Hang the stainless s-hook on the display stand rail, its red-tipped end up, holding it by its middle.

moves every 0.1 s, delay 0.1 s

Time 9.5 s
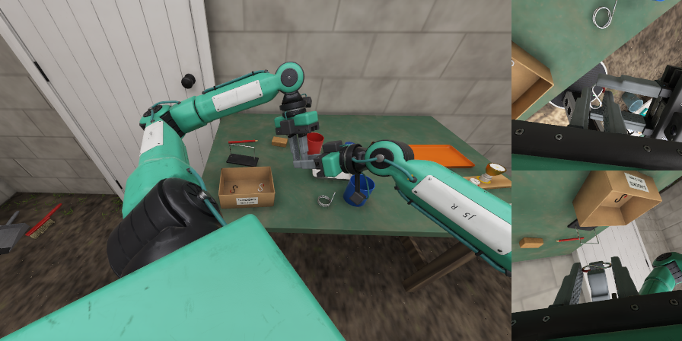C543 R531593358436552556428484432039e611570245 L533592357521589459566456439016e434574376

hold
L499499498500500500510
L499499498500500500507
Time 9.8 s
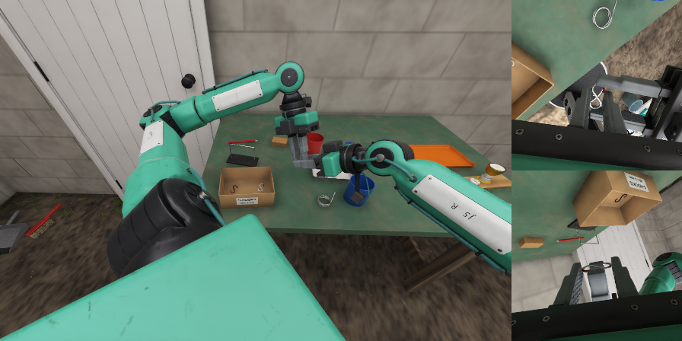C543 R531593358436552556428484432039e611570245 L533592357521589459566456439016e434574376

hold
hold
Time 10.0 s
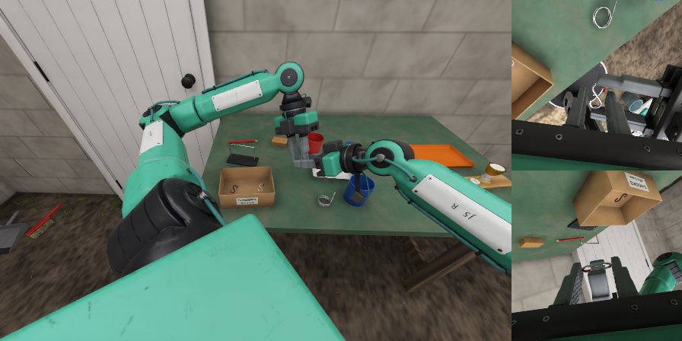C543 R531593358436552556428484432039e611570245 L533592357521589459566456439023e434574376

hold
L499495501
R500499498501499499500 L497490503500499500500
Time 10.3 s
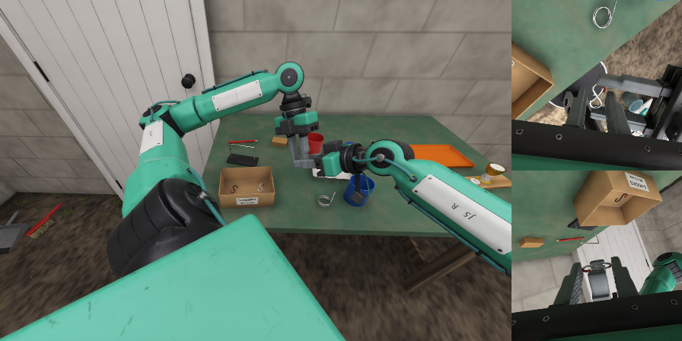C543 R531593358436552556428484432039e611570245 L533592357521589459566456439023e434574376

R500499498504498497500 L496485505498496500500
R500499498508497493500 L496483507495493501500
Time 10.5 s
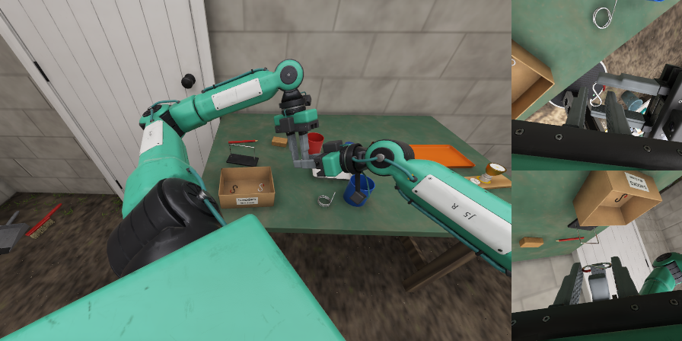C543 R531593358436552556429485432039e611570245 L532590358521589459567456440023e434573376

R500499497514496488500 L495484508491487503500
R500499497519494484500 L495488507487483505500
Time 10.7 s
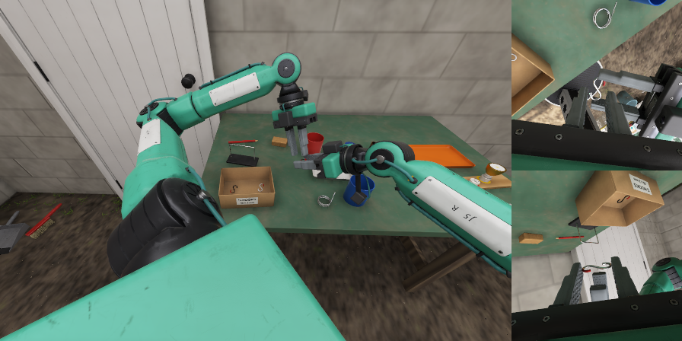C543 R532593358437552558430492429039e611569245 L531586360523587457570454445023e433572376

R500499497522492481500 L496494505484480507500
R500499497524492479500 L497499504482479507493
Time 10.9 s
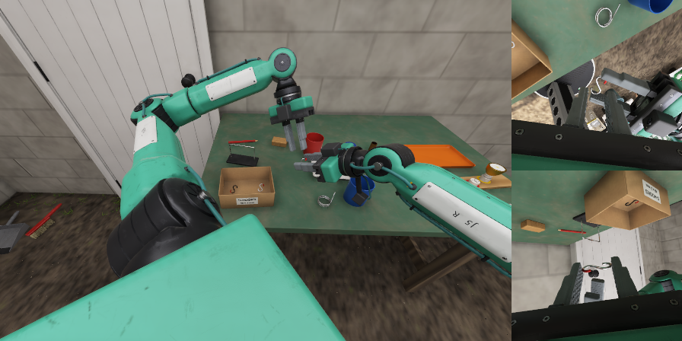C543 R532593358440551562433511427039e612568244 L530584362525584451578453459023e430568375

R500499497524492477500 L497501503481479508500
R500499496523492477500 L496501502481480509500
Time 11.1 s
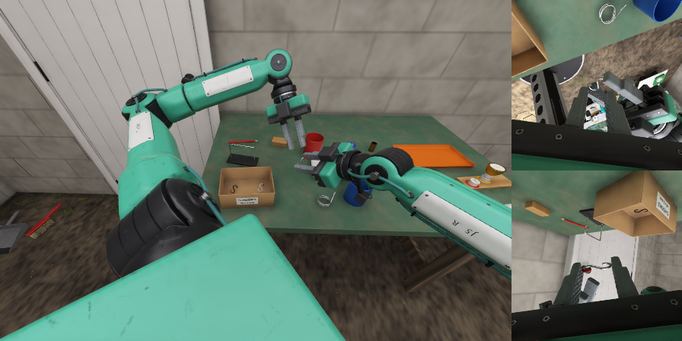C543 R532593358444548568441534427039e614566242 L530584363529578444585453478018e426563373

R500499496522493476500 L496502502481481510500
R500499496522493476500 L496504502481482511500
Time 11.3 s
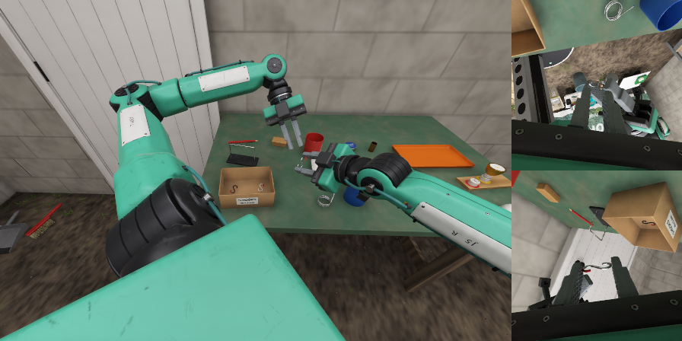C543 R532593357448545573453556432039e615564241 L529584364533571438590457499016e423557371

R500499497522494475500 L497506500480483511500
R501500497521495475500 L498507497480484511500
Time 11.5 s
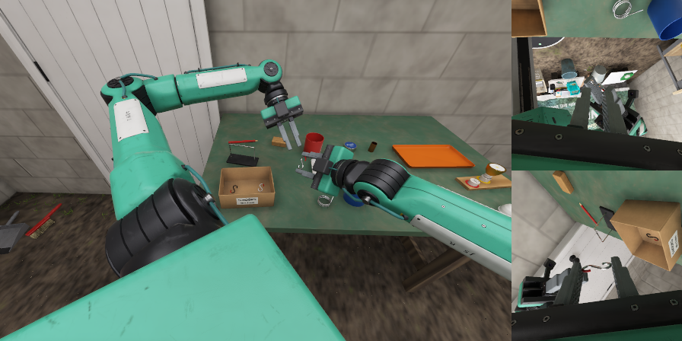C543 R532593357452542577469574441039e615564241 L529585364536565433593466517016e421553370

R500499496519495476500 L499507496480486512500
R500499496517496477500 L499507495482488511500
